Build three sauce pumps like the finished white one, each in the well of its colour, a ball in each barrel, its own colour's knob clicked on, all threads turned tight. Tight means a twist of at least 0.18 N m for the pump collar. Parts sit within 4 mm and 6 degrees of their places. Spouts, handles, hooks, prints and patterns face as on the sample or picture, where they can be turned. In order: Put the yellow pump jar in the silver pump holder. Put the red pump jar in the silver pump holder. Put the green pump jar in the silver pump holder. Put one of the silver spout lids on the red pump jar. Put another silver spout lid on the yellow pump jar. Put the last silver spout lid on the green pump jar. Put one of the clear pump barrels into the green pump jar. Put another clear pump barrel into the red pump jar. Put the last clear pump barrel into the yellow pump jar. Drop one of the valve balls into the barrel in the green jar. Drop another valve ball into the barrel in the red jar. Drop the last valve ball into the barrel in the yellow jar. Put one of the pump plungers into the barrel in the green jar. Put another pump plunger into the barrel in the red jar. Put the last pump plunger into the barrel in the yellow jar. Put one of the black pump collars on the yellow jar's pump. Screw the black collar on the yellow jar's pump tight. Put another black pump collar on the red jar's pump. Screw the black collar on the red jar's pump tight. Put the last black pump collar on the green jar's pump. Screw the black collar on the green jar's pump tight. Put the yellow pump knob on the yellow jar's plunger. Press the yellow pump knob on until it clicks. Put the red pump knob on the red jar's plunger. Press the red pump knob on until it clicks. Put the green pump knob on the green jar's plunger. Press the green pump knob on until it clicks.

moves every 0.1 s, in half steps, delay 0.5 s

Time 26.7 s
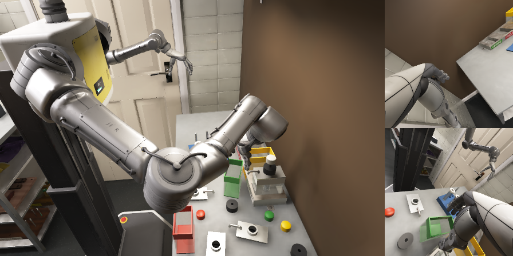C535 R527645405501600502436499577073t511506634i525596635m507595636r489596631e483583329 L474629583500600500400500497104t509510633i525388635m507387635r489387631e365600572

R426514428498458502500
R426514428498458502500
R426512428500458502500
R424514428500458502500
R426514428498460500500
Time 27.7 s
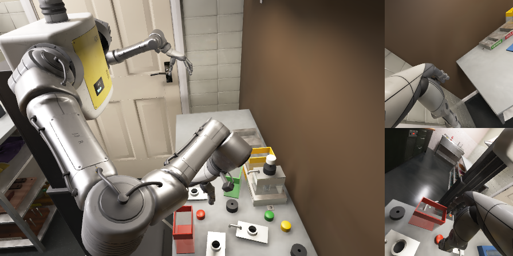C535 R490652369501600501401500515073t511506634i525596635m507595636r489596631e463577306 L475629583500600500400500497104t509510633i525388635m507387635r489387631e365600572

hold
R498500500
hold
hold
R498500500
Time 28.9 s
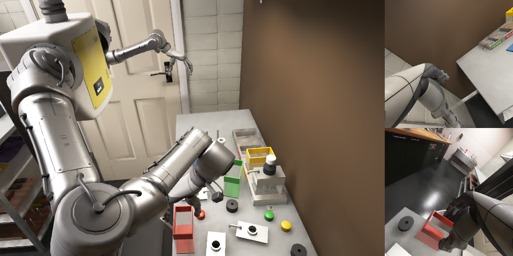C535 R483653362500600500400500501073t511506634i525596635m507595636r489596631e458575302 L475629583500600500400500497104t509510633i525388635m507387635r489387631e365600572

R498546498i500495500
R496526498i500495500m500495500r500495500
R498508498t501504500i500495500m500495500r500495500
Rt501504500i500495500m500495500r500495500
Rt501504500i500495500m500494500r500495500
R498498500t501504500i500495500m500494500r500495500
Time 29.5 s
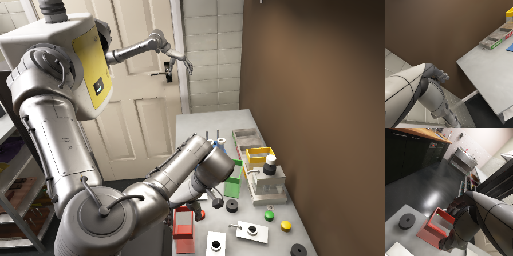C535 R483661362499600500400499501067t512509634i525592635m507592636r489593631e458580304 L475629583500600500400500497104t509510633i525388635m507387635r489387631e365600572

Rt500499500i500499500m500500499r500495500
Rt500508500i500497500m500498499r500495500
Rt501518498i500493499m500496499r500498500
Rt502525496i499489498m500494498r500497499
Rt502523496
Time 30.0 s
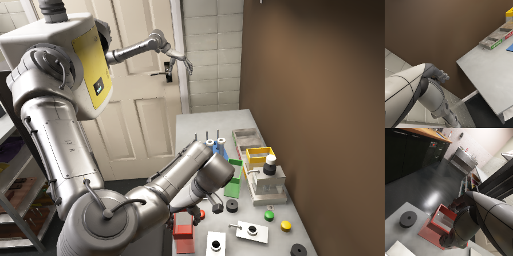C535 R483664361500600500400500501056t512513634i525585635m507585636r489586632e458581304 L474629583500600500400500497104t509510633i525388635m507387635r489387631e365600572

R498482500500502500500t502523496i499488498m500491498
R500452502500508500500t501523496i499487498
R508426512500516498500t501523496
R519412529500524500500t501523496
R535414547500530500500t501523496
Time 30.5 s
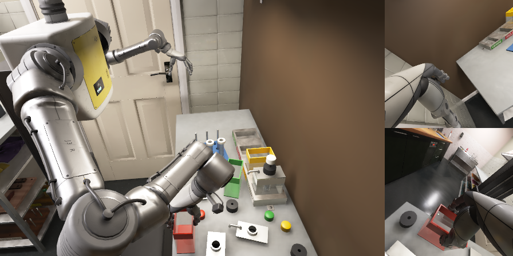C535 R483664361500600500400500501053t513515634i525584635m507584635r489584632e458581304 L475629583500600500400500497104t509510633i525388635m507387635r489387631e365600572

R548422566500532500500t501523496e545474521
R556436578500534500500t501523496r500497500
R559448584502534500500t501523496
R561460588502534500500t501523496m499492499
R563466590502534500500t501523496
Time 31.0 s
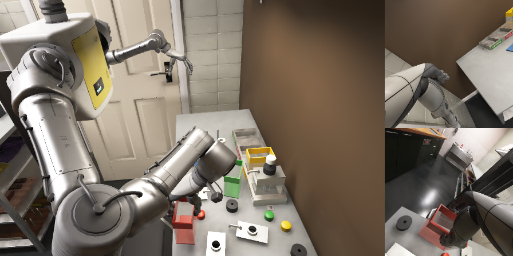C535 R485649365500600500401500514053t513515634i525584635m507584635r489584631e460573303 L474629583500600500400500497104t509510633i525388635m507387635r489387631e365600572

R565472592502534500500t501523496
R565476592502534498500t501523496
R565480592500534498500t501523496m500492498
R567482592500534498500t501523496
R567484592502534498500t501523496
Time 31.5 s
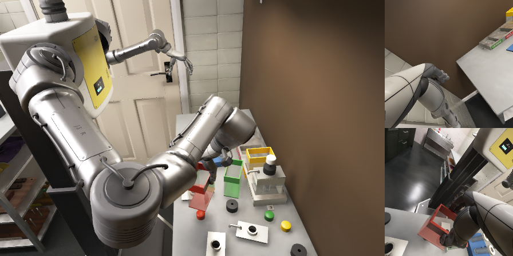C535 R501635386500600500409500542053t513515634i525584635m506584635r489584632e474573314 L475629583500600500400500497104t509510633i525388635m507387635r489387631e365600572

R567484592502534498500t501523496e546500569
R565484592502534498500t501523496
R567486592500534496500t501523496
R567490592500534496500t501523496
R567496592500534496500t501523496
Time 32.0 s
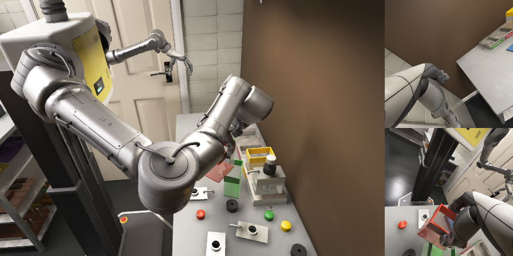C535 R518629411499600499426500568053t513515634i525584635m506584635r489584632e487576330 L475629583500600500400500497104t509510633i525388635m507387635r489387631e365600571

R565506590502534498500t501523496
R565516588502534498500t501523496
R561530584500534496500t500523496
R556544576500532496500t500523496e511510584
R544562561500530496500t500523496
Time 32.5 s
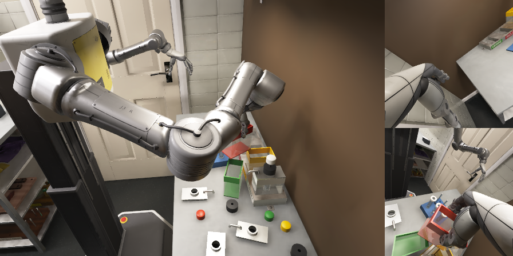C535 R536626435499600499450500586053t513515634i525584635m506584635r489584632e497575350 L475629583500600500400500497104t509510633i525388635m507387635r489387631e365600572

R535578545500530496500t500523496
R521586529500528496500t500523496
R510580512502522496500t500523496
R502558502502514496500t500523496
R498528496500508496500t500523496
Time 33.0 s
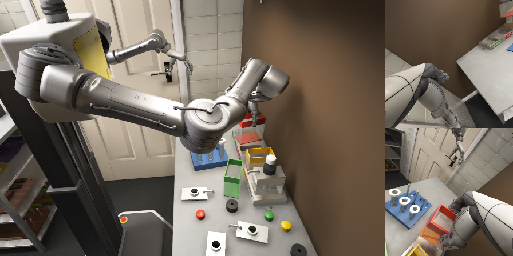C535 R552634457498600500477500597053t513515634i525584635m506584635r489584632e501578372 L475629583500600500400500497104t509510633i525388635m507387635r489387631e365600571

Rt500523496
R498498496500500498500t500523496
Rt500523496
Rt500523496
R498502496504498500500t500523496
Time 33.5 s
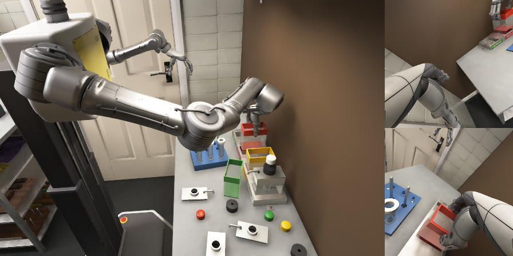C535 R556652464499600500496500600053t513515634i525584635m506584635r489584632e498586378 L475629583500600500400500497104t509510633i525388635m507387635r489387631e365600571

R496508494510498504500t500523496
R496510492512498504500t500523496r500496499
R496508494t500523496i500488498
R500506494t500523496
R506502490t499523496
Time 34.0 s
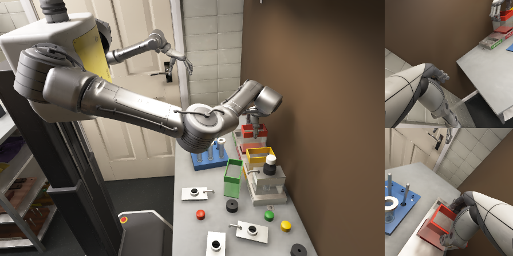C535 R556652463500600500496500600053t513515634i525584635m506584635r489584632e498587378 L475629583500600500400500497104t509510633i525388635m507387635r489387631e365600571

R506500490498500500500t499523496r500497500
R502500496496500498500t499523496
R496502504492500496500t499523496
R490506506490500494500t499523496
R490506506492500494500t499523496
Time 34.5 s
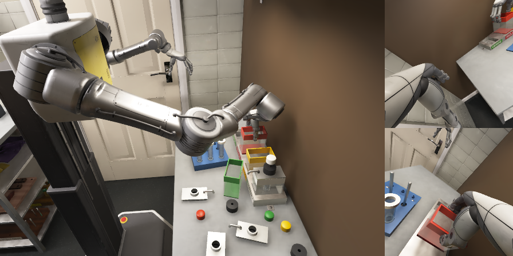C535 R557655462498600506495494600053t513515634i525584635m507584635r489584631e497589378 L475629583500600500400500497104t509510633i525388635m507387635r489387631e365600571

Rt499523496
Rt499523496
Rt499523496
Rt499523496
Rt499523496
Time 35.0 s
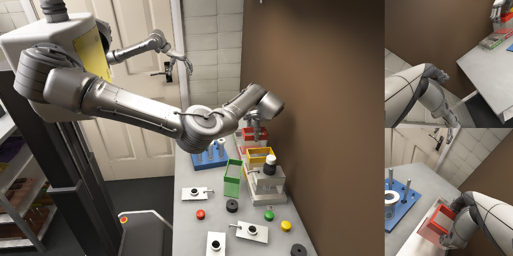C535 R557656463500600501495499600053t513515634i525584635m507584635r489584632e497588379 L475629583500600500400500497104t509510633i525388635m507387635r489387631e365600571

Rt499523496
R496496496t499523496
Rt499523496
Rt499523496
Rt499523496i499488499
Rt499523496
R498498496t499523496r500496499
R496510498t499523496
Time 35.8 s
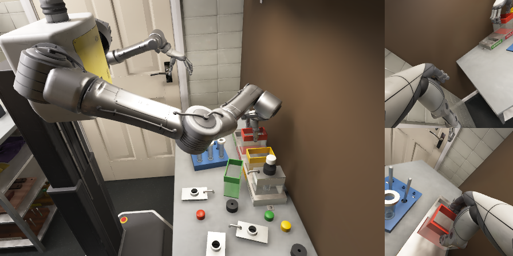C535 R556657463501600500495500600053t513515634i525584635m507584635r489584632e497588379 L475629583500600500400500497104t509510633i525388635m507387635r489387631e365600571

R496520498t499523496
R496526500498500498500t499523496
R496522500t499523496
R496512498t499523496
R496502498t499523496
Rt499523496
Rt499523496
